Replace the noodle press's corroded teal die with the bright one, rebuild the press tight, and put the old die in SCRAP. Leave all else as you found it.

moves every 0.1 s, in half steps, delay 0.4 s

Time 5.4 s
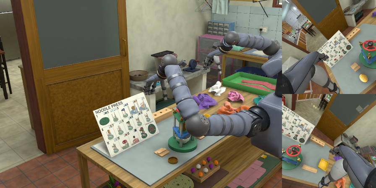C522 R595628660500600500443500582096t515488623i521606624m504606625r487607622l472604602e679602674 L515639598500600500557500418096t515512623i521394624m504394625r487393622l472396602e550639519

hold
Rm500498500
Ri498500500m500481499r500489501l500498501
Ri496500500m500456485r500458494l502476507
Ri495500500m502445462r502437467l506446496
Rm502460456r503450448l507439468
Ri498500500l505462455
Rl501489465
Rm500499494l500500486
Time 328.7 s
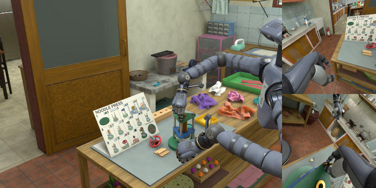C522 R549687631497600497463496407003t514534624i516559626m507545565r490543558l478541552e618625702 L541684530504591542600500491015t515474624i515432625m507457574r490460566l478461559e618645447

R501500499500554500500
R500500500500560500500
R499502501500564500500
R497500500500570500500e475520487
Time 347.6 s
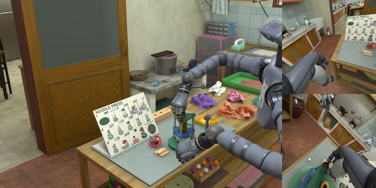C522 R549686631500600500439500421009t514530625i515563626m506544574r490540566l479539560e620622703 L541684530504591542600500491015t515474624i515432625m507457574r490460566l478461559e618646448

R500498500500586500500
R500498500500596500500t502501500
R499500499500606500500i499499499e432516445
R499500499500614500500
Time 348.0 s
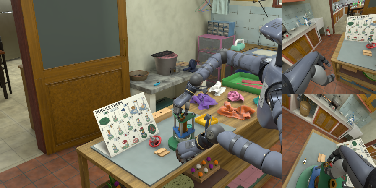C522 R549686631500600500409500460009t514530624i515564626m506544574r490540566l479539560e620621703 L541684530504591542600500491015t515474624i515432625m507457574r490460566l478461559e618646448

R499500499501618499500e423522419
R500500500501618499500e427498415
R501500499501618499500t502502500e433458412
R501500499503612497500i499499500e444434413 Le501498499
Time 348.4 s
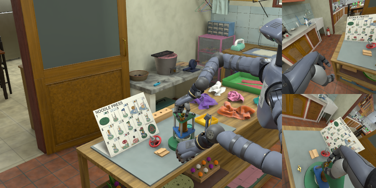C522 R549686631500600499404501529009t515530624i515564625m506544574r490540566l479539560e610625696 L541684530504591542600500491015t515474624i515432625m507457574r490460566l478461559e618646448

R500498500503574497500e468450443
R500498500500528497500
Ri499499500
hold
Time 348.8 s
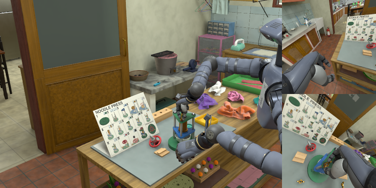C522 R549686631499600499463501593009t515530624i515563625m506544574r490540566l479539560e595623678 L541684530504591542600500491015t515474624i515432625m507457574r490460566l478461559e618646448

R501500501500500500500t501501500
hold
R500496500500478500500e505472506
R500490500500434500500e518448524
